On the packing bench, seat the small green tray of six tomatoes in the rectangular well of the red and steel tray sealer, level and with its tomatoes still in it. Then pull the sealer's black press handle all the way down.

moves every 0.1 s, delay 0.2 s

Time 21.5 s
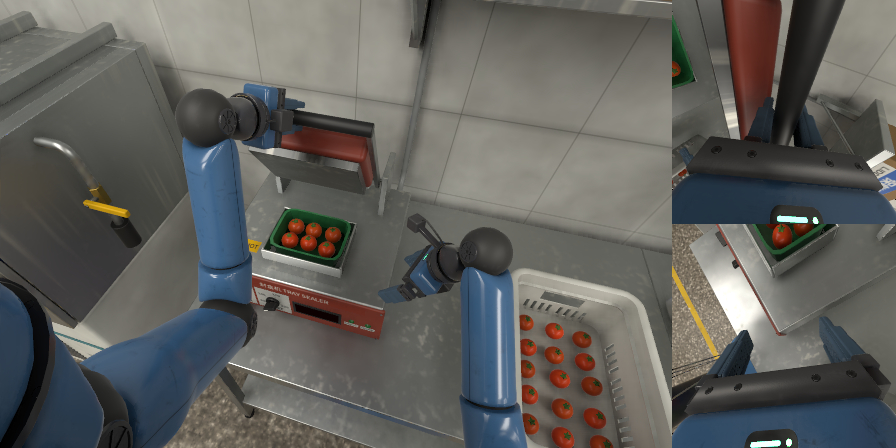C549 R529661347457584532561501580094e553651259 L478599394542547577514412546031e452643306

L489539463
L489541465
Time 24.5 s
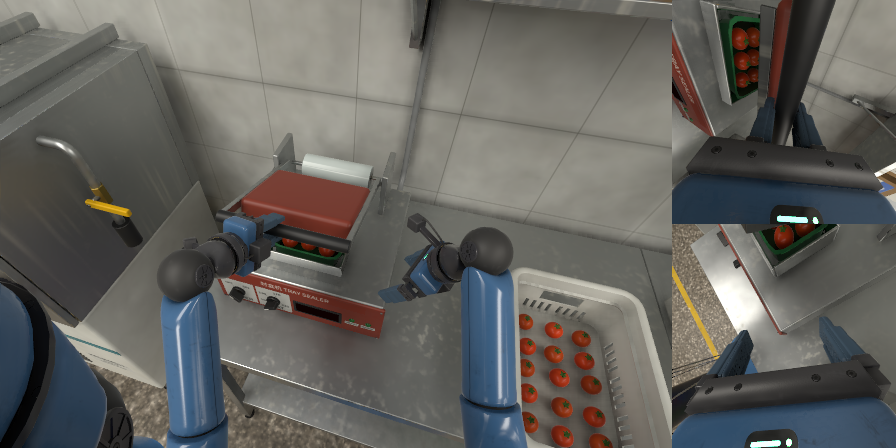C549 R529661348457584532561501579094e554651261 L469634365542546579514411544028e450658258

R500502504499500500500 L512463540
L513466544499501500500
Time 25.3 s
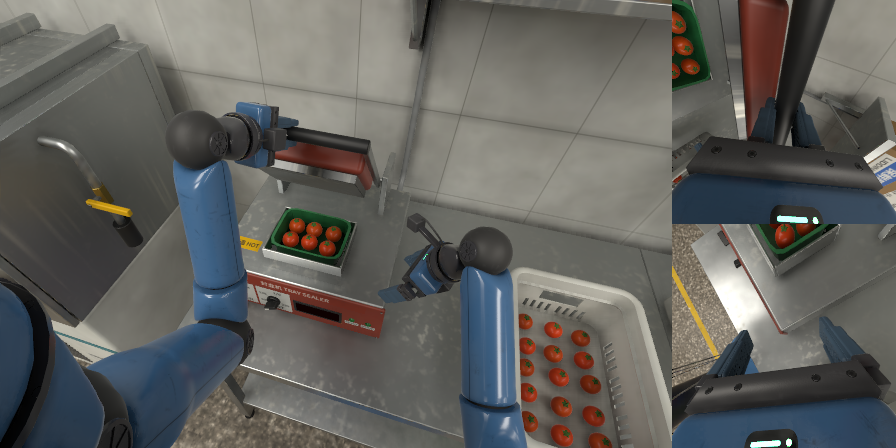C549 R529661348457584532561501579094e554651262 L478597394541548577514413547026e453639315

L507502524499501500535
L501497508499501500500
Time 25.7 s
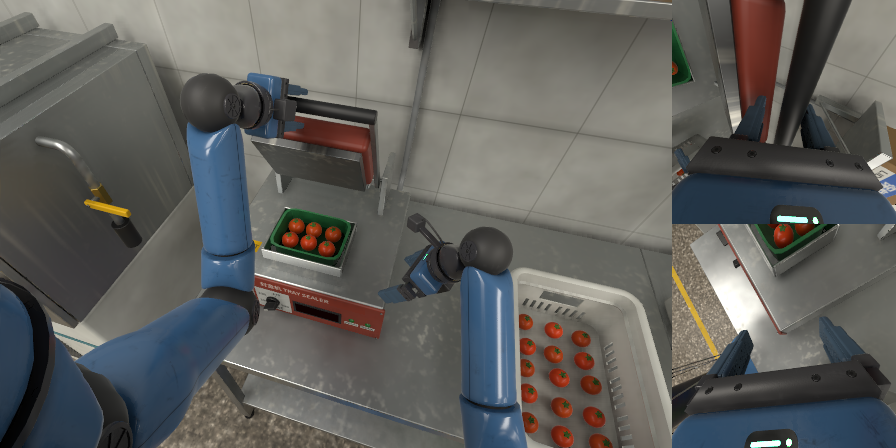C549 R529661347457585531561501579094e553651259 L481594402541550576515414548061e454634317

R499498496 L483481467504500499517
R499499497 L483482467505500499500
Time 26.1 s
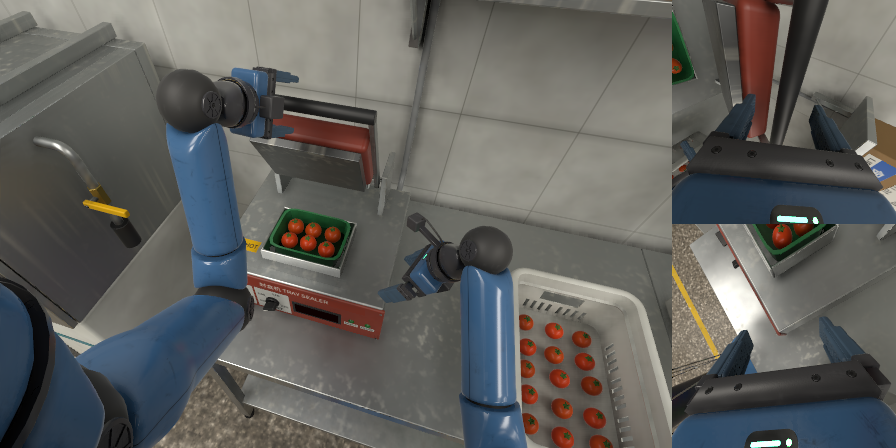C549 R529661348457584532561501580094e553651260 L475587392542546578514412545087e450635317

L494493489503500499500
L497497494
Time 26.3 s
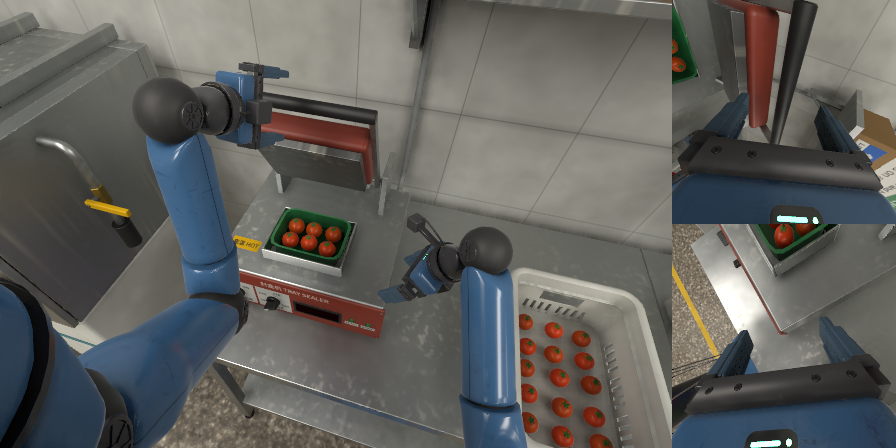C549 R529661348457584532561501580094e554651260 L472585386543542580513410541094e448636316

R500500499 L499499497501501500500
hold
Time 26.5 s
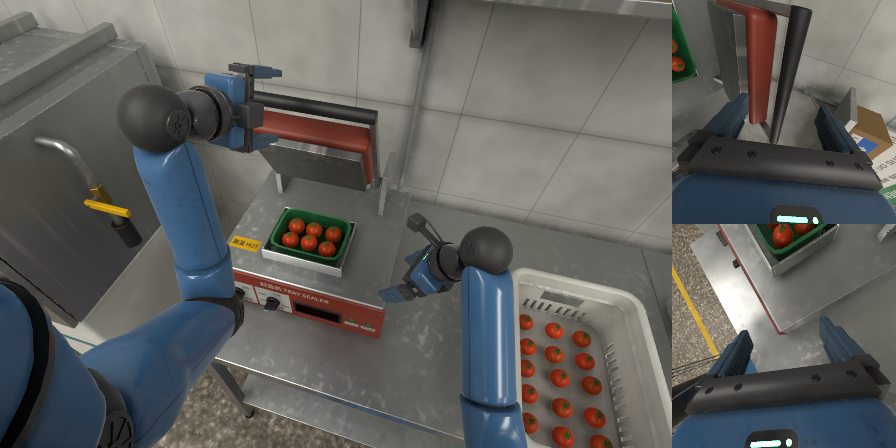C549 R529661348457585532561501580094e554651260 L471583384543541581512409540094e447636315

hold
hold
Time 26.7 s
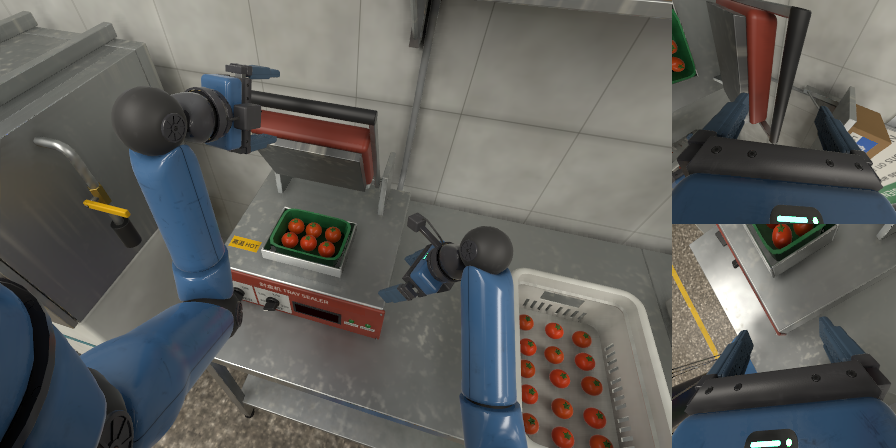C549 R529661348457585531561501579094e553651259 L471583383543540581512409539094e446637315

R500500500
hold
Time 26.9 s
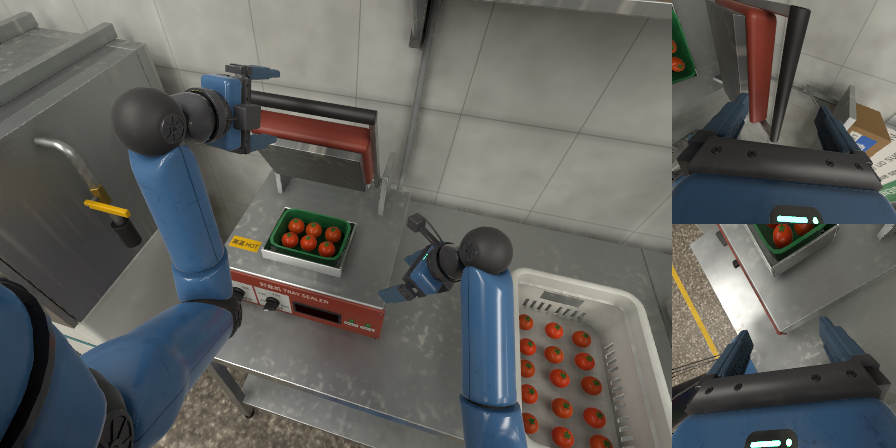C549 R529661348457585532561501579094e553651260 L471583383543540581512409539094e446637315

hold
hold
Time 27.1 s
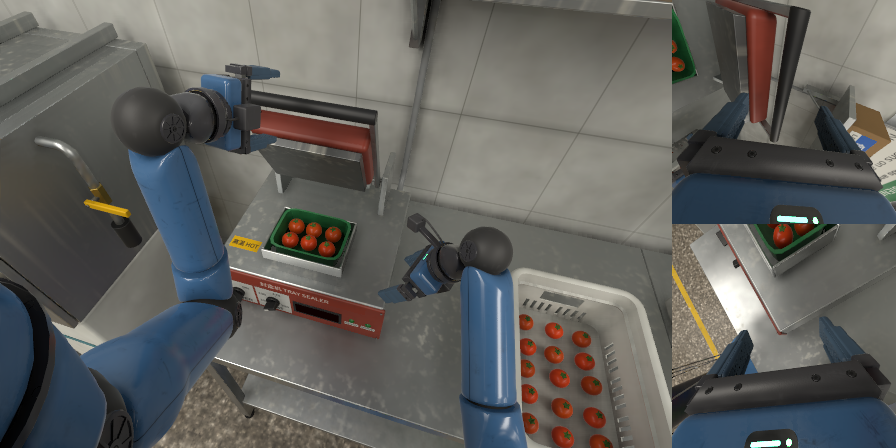C549 R529661348457585532561501580094e553651260 L471583383543540581512409539094e447637315

hold
hold
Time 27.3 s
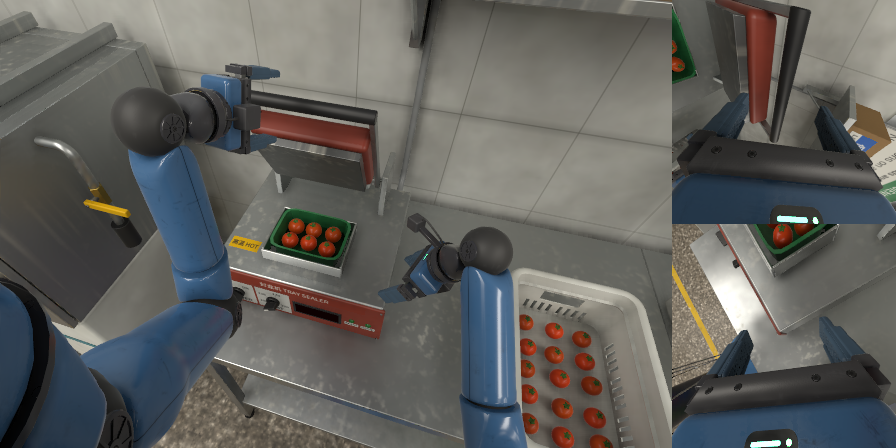C549 R529661347457585532561501579094e553651259 L471583383543540581512409539094e446637315

hold
hold
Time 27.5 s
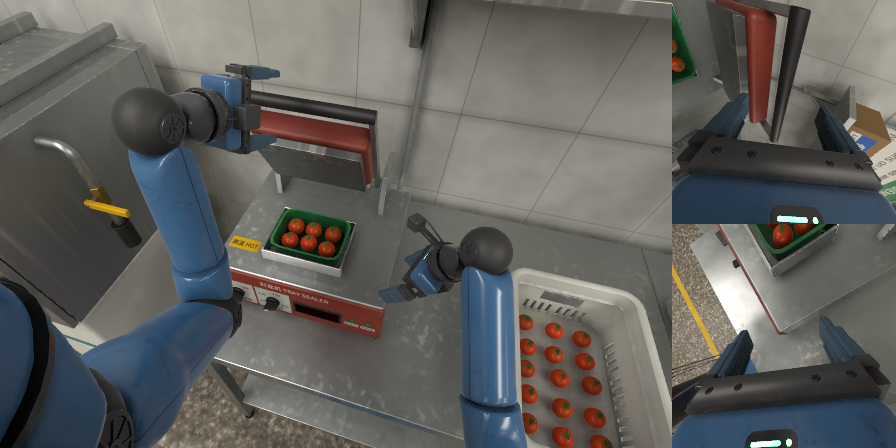C549 R529661348457585532561501580094e553651260 L471583383543540581512409539094e446637315

hold
hold
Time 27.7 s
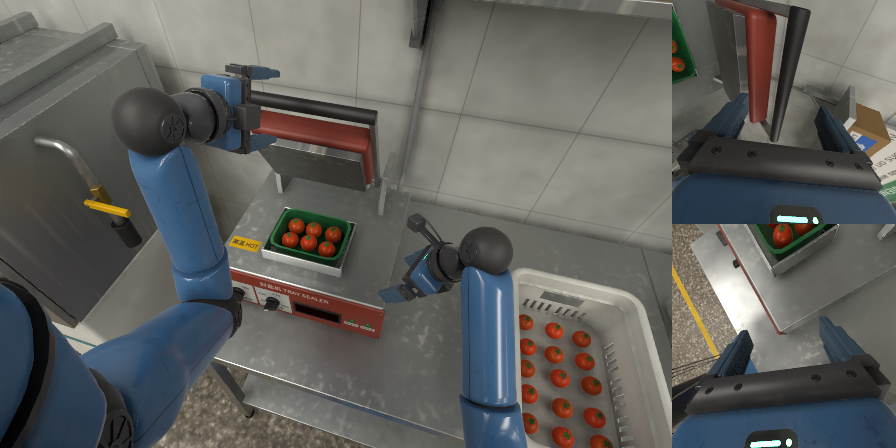C549 R529661348457585532561501580094e553651260 L471583383543540581512409539094e446637315

hold
hold
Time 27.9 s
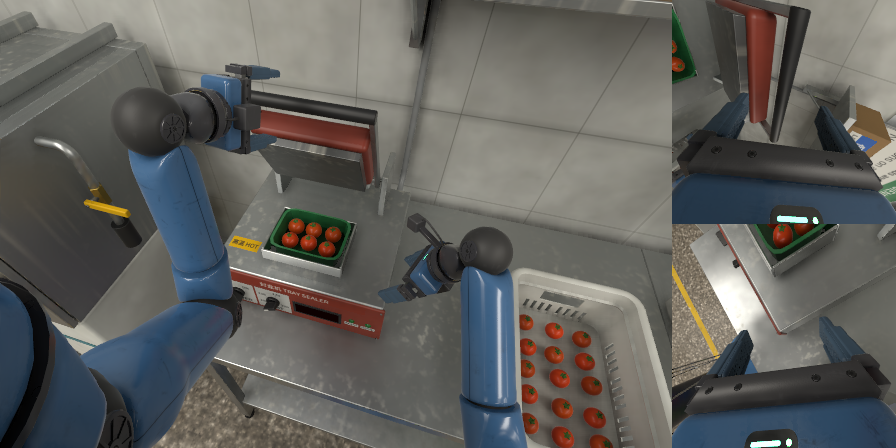C549 R529661347457585532561501579094e553651260 L471583383543540581512409539094e446637315

hold
hold
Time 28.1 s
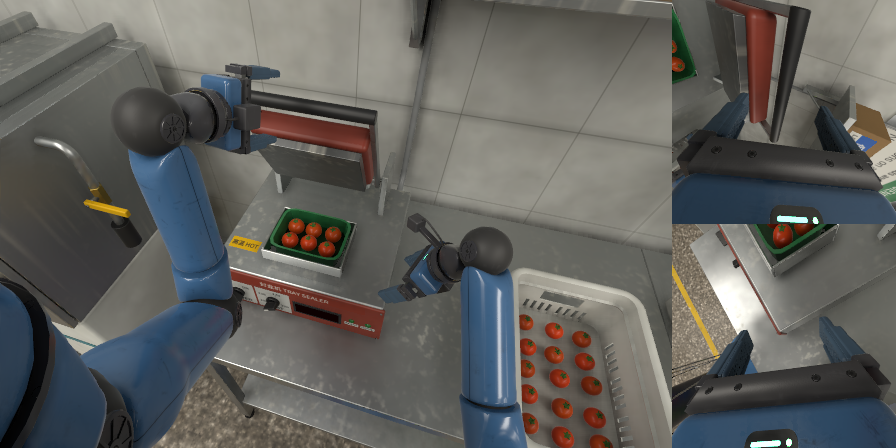C549 R529661348457585532561501580094e553651260 L471583383543540581512409539094e446637315

done
